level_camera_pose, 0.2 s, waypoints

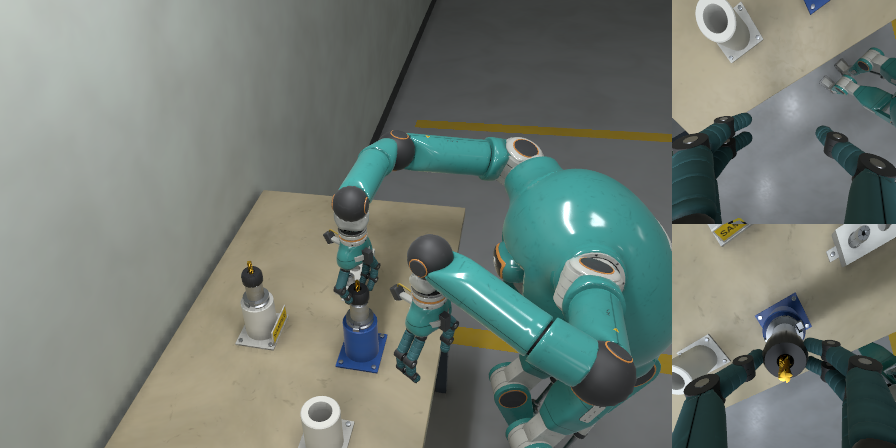R -25 967 1050, 0 100 1, 65 -1 76, 42, tips 0 -29 145, 12 29 146, -12 30 146. L 99 891 780, 0 100 0, 76 0 65, 70, tips 0 44 146, 12 -43 147, -12 -43 147. Base. Camera 1163, -4 60 80, 100 7 0
R494742512500600501565499576042t500500500i500500500m500500500 L525723445500600500576500565070t500500500i500500500m500500500 B500500500

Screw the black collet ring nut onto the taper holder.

R494742512500600500567499574027t500520493i500484496m500485496 L525723445500600500576500565071i500499499
